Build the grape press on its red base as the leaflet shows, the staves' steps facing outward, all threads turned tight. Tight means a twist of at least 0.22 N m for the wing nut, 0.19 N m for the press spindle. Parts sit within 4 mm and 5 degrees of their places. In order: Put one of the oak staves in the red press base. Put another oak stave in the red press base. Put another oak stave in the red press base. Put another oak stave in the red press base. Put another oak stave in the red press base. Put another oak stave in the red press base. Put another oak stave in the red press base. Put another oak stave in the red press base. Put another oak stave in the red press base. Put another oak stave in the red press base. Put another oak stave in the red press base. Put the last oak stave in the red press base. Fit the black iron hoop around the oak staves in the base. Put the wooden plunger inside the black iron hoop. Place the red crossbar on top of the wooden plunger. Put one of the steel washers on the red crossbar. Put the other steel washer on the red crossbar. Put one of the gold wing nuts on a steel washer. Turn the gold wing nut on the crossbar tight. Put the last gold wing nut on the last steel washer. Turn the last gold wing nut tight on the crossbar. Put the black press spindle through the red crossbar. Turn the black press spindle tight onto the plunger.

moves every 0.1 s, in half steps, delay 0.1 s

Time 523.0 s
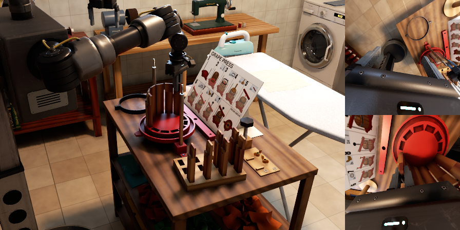C530 R507674599500600500440500420010e492586542 L426620650500600500595500470110e365539661

hold
R498504501500500500516
hold
R498504501
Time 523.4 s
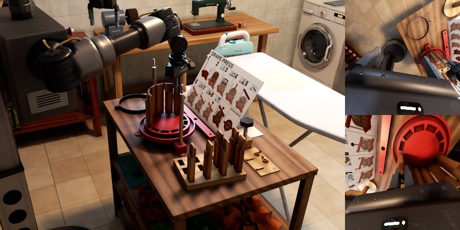C530 R506676599500600500440500420010e492587542 L426620650500600500595500470110e365539661

hold
hold
hold
hold
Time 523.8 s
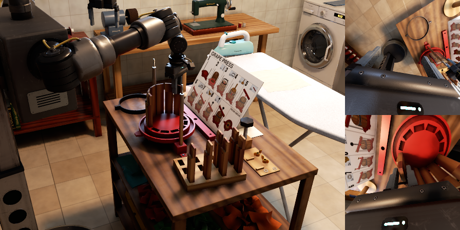C530 R506676599500600500440500420026e491588542 L426620650500600500595500470110e365539661

hold
R499494498
R499468498
R503442495
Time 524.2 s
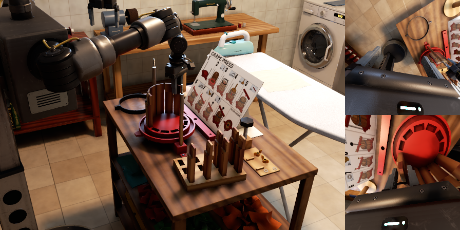C530 R506675599500600500440500420026e492588542 L426620650500600500595500470110e365539661

R512432479500506500500e510442472
R523440453500512500500e526442450
R538468423500518500500e546458422
R548498401501522502500e559484408
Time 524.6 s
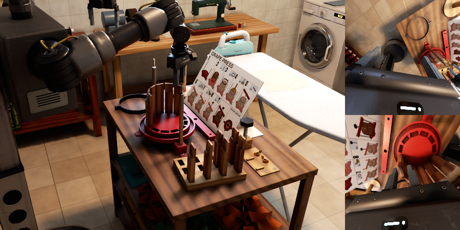C530 R509663593500600500436500423026e494578536 L426620650500600500595500470110e365539661

R555514390501526502500
R556514387500526500500
R553514391498526501500
R551512391498526501500
